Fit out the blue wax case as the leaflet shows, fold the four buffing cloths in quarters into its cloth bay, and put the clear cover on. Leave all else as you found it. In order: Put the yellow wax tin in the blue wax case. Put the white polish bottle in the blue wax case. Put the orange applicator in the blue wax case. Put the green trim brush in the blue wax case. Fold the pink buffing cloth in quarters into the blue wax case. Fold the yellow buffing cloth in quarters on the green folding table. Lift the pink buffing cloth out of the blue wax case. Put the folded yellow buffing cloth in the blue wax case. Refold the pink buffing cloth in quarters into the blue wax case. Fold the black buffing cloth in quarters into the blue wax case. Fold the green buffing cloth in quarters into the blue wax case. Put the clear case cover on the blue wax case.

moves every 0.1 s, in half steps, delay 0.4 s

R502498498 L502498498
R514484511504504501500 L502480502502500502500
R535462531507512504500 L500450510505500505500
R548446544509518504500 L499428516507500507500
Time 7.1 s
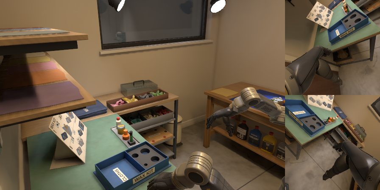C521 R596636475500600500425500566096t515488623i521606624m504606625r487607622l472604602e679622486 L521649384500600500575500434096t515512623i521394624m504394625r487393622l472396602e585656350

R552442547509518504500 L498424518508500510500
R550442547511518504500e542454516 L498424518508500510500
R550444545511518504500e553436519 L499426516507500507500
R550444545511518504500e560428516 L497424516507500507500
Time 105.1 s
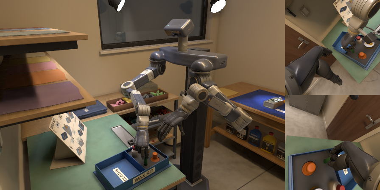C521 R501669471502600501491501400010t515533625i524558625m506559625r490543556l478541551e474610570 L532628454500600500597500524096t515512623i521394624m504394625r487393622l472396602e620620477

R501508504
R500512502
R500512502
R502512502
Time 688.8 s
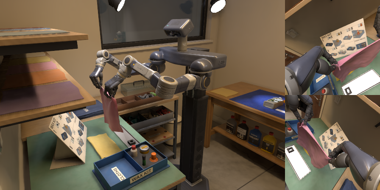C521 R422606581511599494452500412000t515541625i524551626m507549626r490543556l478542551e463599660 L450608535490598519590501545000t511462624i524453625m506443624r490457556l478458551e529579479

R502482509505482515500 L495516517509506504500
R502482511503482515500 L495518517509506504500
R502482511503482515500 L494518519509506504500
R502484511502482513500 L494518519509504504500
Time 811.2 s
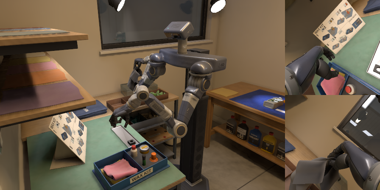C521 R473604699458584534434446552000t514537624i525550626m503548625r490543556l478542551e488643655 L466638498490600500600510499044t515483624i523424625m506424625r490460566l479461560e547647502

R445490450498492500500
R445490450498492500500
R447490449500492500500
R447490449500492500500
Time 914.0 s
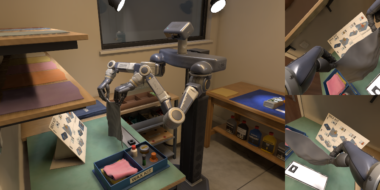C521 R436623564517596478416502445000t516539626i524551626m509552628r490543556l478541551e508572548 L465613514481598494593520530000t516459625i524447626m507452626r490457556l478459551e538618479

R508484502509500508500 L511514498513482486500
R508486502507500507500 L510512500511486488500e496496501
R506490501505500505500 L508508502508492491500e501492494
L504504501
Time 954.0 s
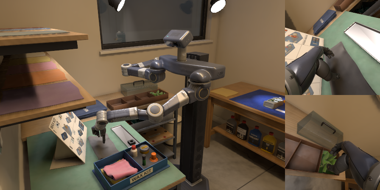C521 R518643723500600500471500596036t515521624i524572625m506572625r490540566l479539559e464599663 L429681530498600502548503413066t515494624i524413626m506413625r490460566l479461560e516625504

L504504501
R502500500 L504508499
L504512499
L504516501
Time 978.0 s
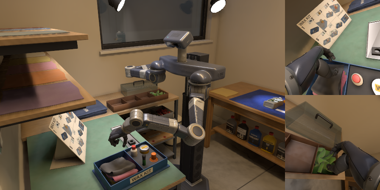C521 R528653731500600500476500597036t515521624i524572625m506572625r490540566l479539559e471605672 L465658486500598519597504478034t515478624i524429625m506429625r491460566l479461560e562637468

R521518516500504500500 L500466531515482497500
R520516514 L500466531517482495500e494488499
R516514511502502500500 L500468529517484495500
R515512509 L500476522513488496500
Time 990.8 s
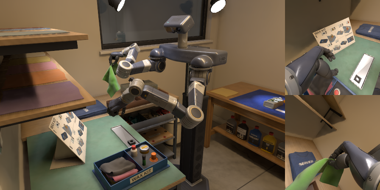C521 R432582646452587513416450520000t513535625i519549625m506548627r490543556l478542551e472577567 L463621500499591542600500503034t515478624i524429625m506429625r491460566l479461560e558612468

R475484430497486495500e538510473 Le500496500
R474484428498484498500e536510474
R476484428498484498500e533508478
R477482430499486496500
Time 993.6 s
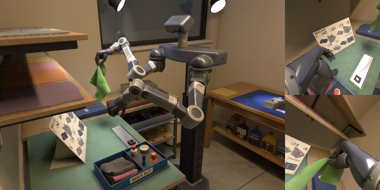C521 R417573607457590499410457497000t514535625i519549625m506548626r490543556l478542551e489580554 L463621500499591542600500503034t515478624i524429625m506429625r491460566l479461560e558612468

hold
hold
hold
hold
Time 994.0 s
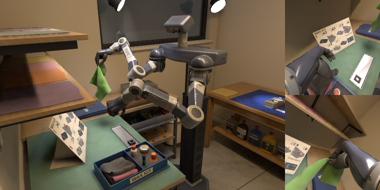C521 R417573607457590499410457497000t514535625i519549625m506548626r490543556l478542551e489580554 L464621500499591542600500503034t515478624i524429625m506429625r491460566l479461560e558612468

hold
hold
hold
hold
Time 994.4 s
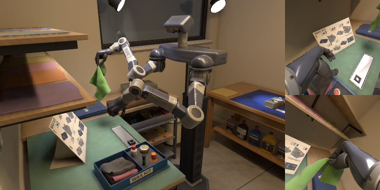C521 R417573607457590499410457497000t514535625i519549625m506548626r490543556l478542551e489580554 L464621500499591542600500503034t515478624i524429625m506429625r491460566l479461560e558612468

hold
hold
hold
hold
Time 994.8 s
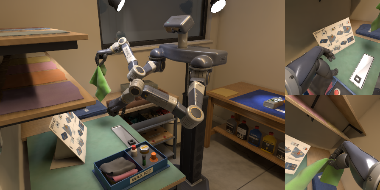C521 R417573607457590499410457497000t514535625i519549625m506548626r490543556l478542551e489580554 L464621500499591542600500503034t515478624i524429625m506429625r491460566l479461560e558612468

hold
hold
hold
Re479532512
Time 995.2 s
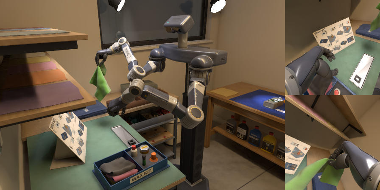C521 R417573607457590499410457497000t514535625i519549625m506548626r490543556l478542551e489580554 L464621500499591542600500503034t515478624i524429625m506429625r491460566l479461560e558612468

Re455560532
Re449570541
Re450568547
Re453560552
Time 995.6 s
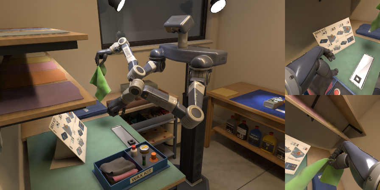C521 R418573606457590499410457497000t514535625i519549625m506548626r490543556l478542551e487582555 L464621500499591542600500503034t515478624i524429625m506429625r491460566l479461560e558612468

Re457554555
R500498498498496502500e471536541 L501498504502500500500
R499496494497492504500 L498498508508500500500
R498492487496486507500 L496500511514500501500
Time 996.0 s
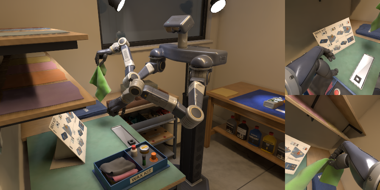C521 R417573607457590499410457497000t514535625i519549625m506548626r490543556l478542551e476597565 L463621500499591542600500503034t515478624i524429625m506429625r491460566l479461560e559612468

R496490481496478509500 L493500515520498500500
R494490476496476511500 L492500519524498501500
R492490478496476511500 L490500520524498501500
R492490478495474513500 L490500520524498501500
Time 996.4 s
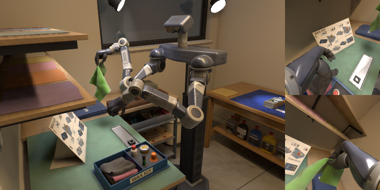C521 R417573605454589495411454493000t514535625i519549625m506548626r490543556l478542551e473601570 L463621502499588548600500503034t515478624i524429625m506429625r491460566l479461560e558613469

R492490478495474513500 L490502520525498499500
R494490478496476511500 L492502521525498499500
R494488478496476511500 L492500519526498501500
R492488478496476511500 L490500520526498501500
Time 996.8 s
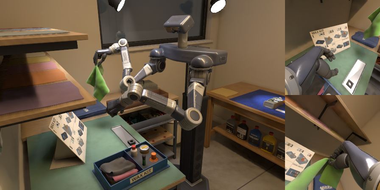C521 R414570599449584484419446478000t514535626i519549625m506548626r490543556l478542551e473599569 L460621506498578563600499504034t515478624i524429625m506429625r491460566l479461560e557617472

R492490478496476511500 L490502520524498501500
R494490478494476511500 L492502521522500500500
R496488479494476511500 L492502521524500501500
R498486479498476508500 L492500521524498501500
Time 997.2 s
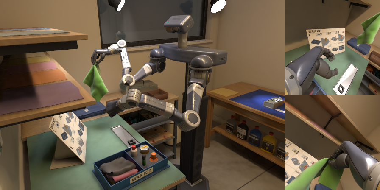C521 R413568594446580473427440467000t514535626i519550625m506547626r490543556l478542551e472597569 L458621510497566575600498505034t515478624i524429625m506429625r491460566l479461560e556622476

R500484478506476501500e489472504 L492502521525498499500
R504482478511476496500 L490502520525498499500
R506480479511476494500e480474517 L490502520524498501500
R503472484509478498500e457522561 L492502521524498501500
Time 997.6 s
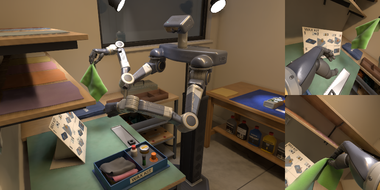C521 R411566588446574461439433457000t515535626i519550625m506547626r490543556l478542551e471595570 L456621515497551586600497505034t515478624i524429625m506429625r491460566l479461560e555627480

R503478484509480496500e439566612 L492500519522498500500
R505490483508480491500e449560616 L492502519520498500500
R506490481508478491500e467528585 L492502521520498500500
R509484477507476493500e475500562 L494502519522498500500
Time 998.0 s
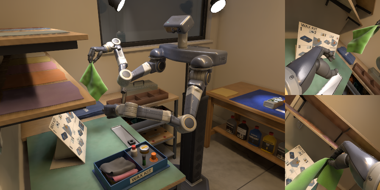C521 R411562583455579457447438442000t515535626i518550625m506547626r490543556l478542551e465592576 L453621520496534594600496506034t515478624i524429625m506429625r491460566l479461560e554631484

R511480476509476494500m499489493e477484555 L494502519524498501500
R509478475509476494500e481478545 L492502521524498501500
R507478477509476496500e484472538 L492502521524498501500
R506480479509476496500e488470530 L491502523525500499500
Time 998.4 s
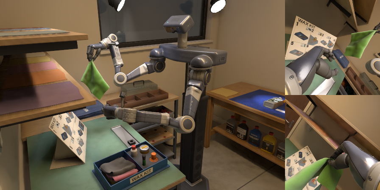C521 R412559579466584458454446430000t515535626i518550625m506547626r490543556l478542551e456598596 L450621524494519598600495507034t515478624i524429625m506429625r491460566l479461560e554634489

R506480479509476494500e489462526 L491502523527498499500
R509478475511474494500e491460523 L491502523526498501500
R509478475511476494500e492454521 L491502523524498501500
R509480477509476494500e496458511 L491502523524498501500
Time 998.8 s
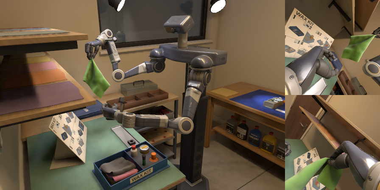C521 R414555574477589460466454418000t516534626i518550625m506547626r490543556l478542551e452592605 L448621528493500600600494507034t515478624i524429625m506429625r491460566l479461560e553638494

R507480477509476494500e498454510 L494502521525498499500
R509480475509478496500e500452510 L494500521523498498500e494506521
R508484481507482497500e500462510 L495500517518498502500
R507490487505488497500e501472504 L498504512514500501500
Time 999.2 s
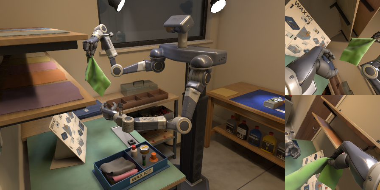C521 R415551569489593465480463409000t516534626i518550625m506546625r490543556l478542551e451582609 L446620533492481598600493506034t515478624i524429625m506429625r491460566l479461560e552641500

R505492493502494498500 L501498506
hold
R504498501
hold
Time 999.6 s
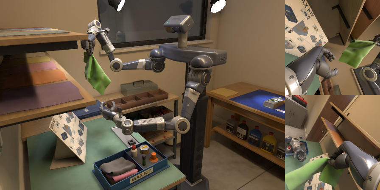C521 R417548564498595470493470405000t516534626i518550625m506546625r490543556l478542551e451573611 L443621537492465593599491506034t515478624i524429625m506429625r491460566l479461560e551643504

hold
hold
R505498497
L504496499
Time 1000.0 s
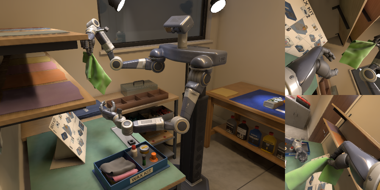C521 R417547564499595470494470405000t516534626i518550625m506546625r490543556l478542551e451573611 L443621538491465593599491506034t515478624i524429625m506429625r491460566l479461560e551643504

R505498497
hold
hold
hold
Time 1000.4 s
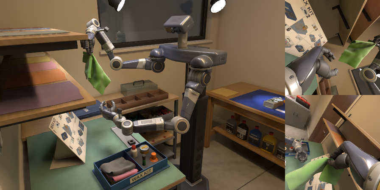C521 R417547564499595470494470405000t516534626i518550625m506546625r490543556l478542551e451573611 L443621538491465593599491506034t515478624i524429625m506429625r491460566l479461560e551643504

hold
hold
hold
hold
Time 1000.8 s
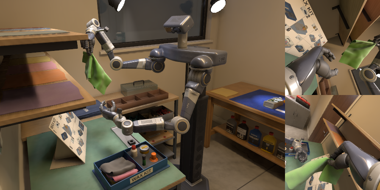C521 R417547564499595470494470405000t516534626i518550625m506546625r490543556l478542551e451573611 L444620538491465593599491506034t515478624i524429625m506429625r491460566l479461560e551643504

hold
hold
hold
hold
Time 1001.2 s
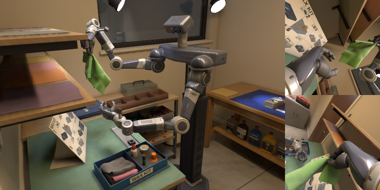C521 R417547564499595470494470405000t516534626i518550625m506546625r490543556l478542551e451573611 L444620538491465593599491506034t515478624i524429625m506429625r491460566l479461560e551643504

hold
hold
hold
hold
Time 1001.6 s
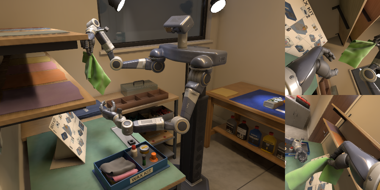C521 R417547564499595470494470405000t516534626i518550625m506546625r490543556l478542551e451573611 L444620538491465593599491506034t515478624i524429625m506429625r491460566l479461560e551643504

hold
hold
hold
hold
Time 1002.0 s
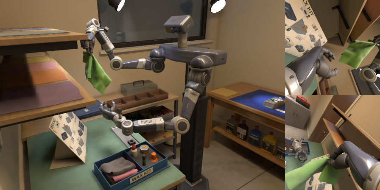C521 R417547564499595470494470405000t516534626i518550625m506546625r490543556l478542551e451573611 L444620538491465593599491506034t515478624i524429625m506429625r491460566l479461560e551643504

hold
hold
hold
hold
hold
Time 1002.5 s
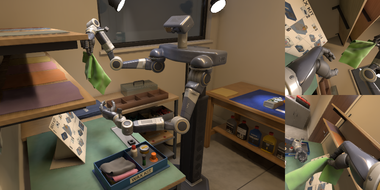C521 R417547564499595470494470405000t516534626i518550625m506546625r490543556l478542551e451573611 L444620538491465593599491506034t515478624i524429625m506429625r491460566l479461560e551643504

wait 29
L497498504502502498500
L490496508507506497500
L483494513509510498500
L478494516509512496500
L476496518509512494500
L476496518511512494500
L478494518511512496500
L478494518511512496500
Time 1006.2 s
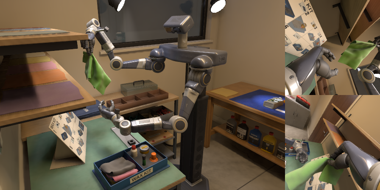C521 R417547564499595470494470405000t516534626i518550625m506546625r490543556l478542551e451573611 L441620540496461592599489500034t515478624i524429625m506429625r491460566l479461560e545640505

L478494518511512496500
L478494518509512496500
L484490521507512495500
L491486525507508497500
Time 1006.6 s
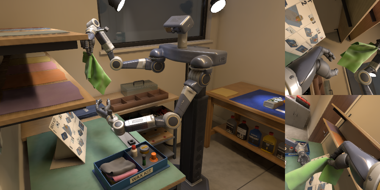C521 R417547564499595470494470405000t516534626i518550625m506546625r490543556l478542551e451573611 L434619544503452588598485488034t515478624i524429625m506429625r491460566l479461560e536634507

L499484526504504499500
L505482525
L507480526
L507482526
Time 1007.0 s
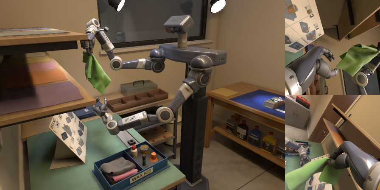C521 R417547564499595470494470405000t516534626i518550625m506546625r490543556l478542551e451573611 L430617548509447584596483480034t515478624i524429625m506429625r491460566l479461560e528627511

L507482526
L508484522
L507486518
L506490513
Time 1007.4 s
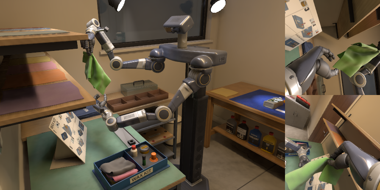C521 R417547564499595470494470405000t516534626i518550625m506546625r490543556l478542551e451573611 L430613554509446584596483478034t515478624i524429625m506429625r491460566l479461560e529629512

L505494507
hold
hold
Lt500497500i500503500m500503500
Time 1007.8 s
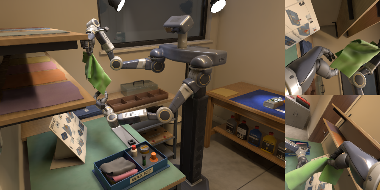C521 R417547564499595470494470405000t516534626i518550625m506546625r490543556l478542551e451573611 L431610558509446584596483479034t515478624i524429625m506429625r491460566l479461560e530631513

Lt500495500i500505500m500505500
Lm500505500
Lt500496500i500505500m500505500
Lt500496500i500505500m500505500
Lt500496500i500505500m500505500
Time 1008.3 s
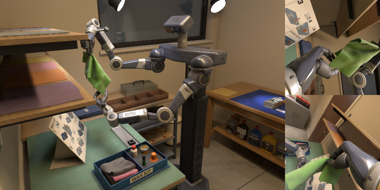C521 R417547564499595470494470405000t516534626i518550625m506546625r490543556l478542551e451573611 L431610559509446584596483479028t515475624i524432625m506432625r491460566l479461560e530631513

Lt500496500i500505500m500505500
Lt500496500i500505500m500505500
Lt500496500i500505500m500505500
Lt500496500i500505500m500505500
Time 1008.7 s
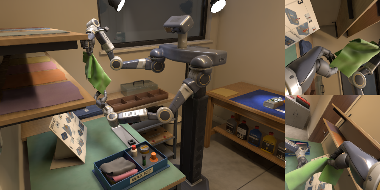C521 R417547564499595470494470405000t516534626i518550625m506546625r490543556l478542551e451573611 L431610559509446584596483479017t515470624i524438625m506438625r491460566l479461560e530631513

Lt500496500i500505500m500505500
Lt500496500i500505500m500505500
Lt500496500i500506500m500506500
Lt500496500i500506499m500506500
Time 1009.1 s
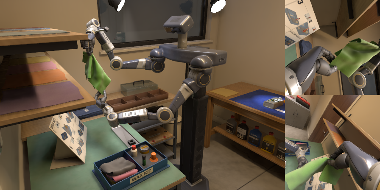C521 R417547564499595470494470405000t516534626i518550625m506546625r490543556l478542551e451573611 L431610559509446584596483479008t515466624i524443626m506443625r491460566l479461560e530631513

Lt500495500i500506499m500505500
Lt500494499m500504499
Lt500495499i499502499
Lt500489497i498504499m499506497r500500499l500500499
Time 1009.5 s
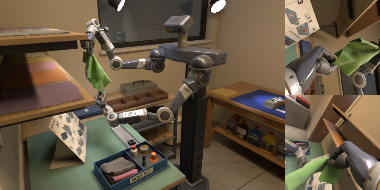C521 R417547564499595470494470405000t516534626i518550625m506546625r490543556l478542551e451573611 L431610559509446584596483479000t515463625i524449626m506449626r491460566l479461560e530631513

Lt501484495i497506498m499509496r500500497l500500497
Lt502480493i497508497m498510495
Lr500500497l501500497
Lr499500497l501499497
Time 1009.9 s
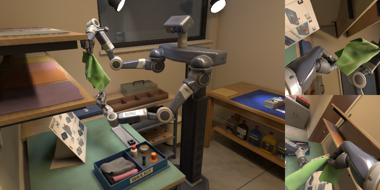C521 R417547564499595470494470405000t516534626i518550625m506546625r490543556l478542551e451573611 L431610559509446584596483479000t515463626i524451625m507451627r491460566l479461560e530631513

hold
Lr500500497l500500498
Lr500499497l500500498
Ll500500498
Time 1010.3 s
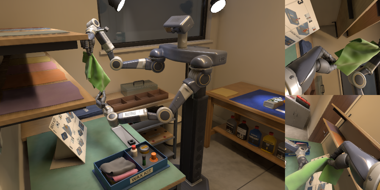C521 R417547564499595470494470405000t516534626i518550625m506546625r490543556l478542551e451573611 L431610559509446584596483479000t514462625i524451625m504452626r490460562l479461556e530631513

Lr500499497l500499498
Ll500499498
Lr500499498
Ll500499499
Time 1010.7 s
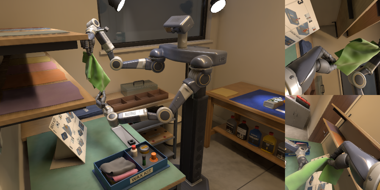C521 R417547564499595470494470405000t516534626i518550625m506546625r490543556l478542551e451573611 L431610559509446584596483479000t514462625i524451625m504452626r490459558l479460553e530631513

Lr499499499
Lr499498499
hold
R502504502502502498500 L505496497496500499500
R500514510501504496500 L507496493488502500500e498488481
R497526518502506492500e497522518 L508494489479502502500e498482471
R495536524500508488500e497530528 L509492484473502503500e497480463
R493542527501508486500e497536528 L509492484467504504500
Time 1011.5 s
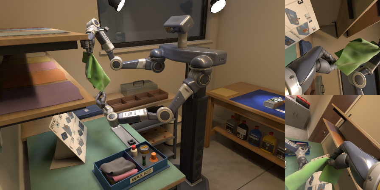C521 R417547564499596470494470405000t516534626i518550625m506546625r490543556l478542551e451573611 L431610559509446584596483479000t514462625i524451625m504452626r490457556l478458551e530631512

R495544527501510486500e499538526 L510494482465504503500
R495544524502510488500e501538525 L512492482467504502500
R498544520502508488500e502536529 L511492484467504502500
R498544520501508486500e503532537 L511492484467504502500
